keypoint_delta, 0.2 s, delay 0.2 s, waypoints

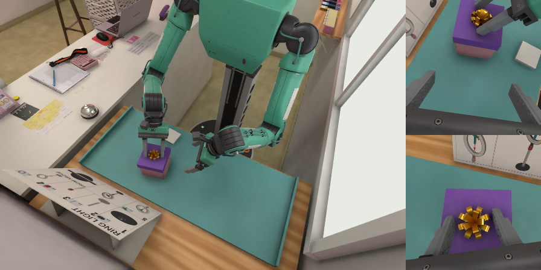R -151 769 442, -1 80 -60, -100 -1 0, 56. L 2 724 407, -59 80 13, 21 0 98, 110. Base. Camera 900, 5 82 58, 100 -6 0

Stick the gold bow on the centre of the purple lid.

R500450520 L500499499500501500500502500 B500500500
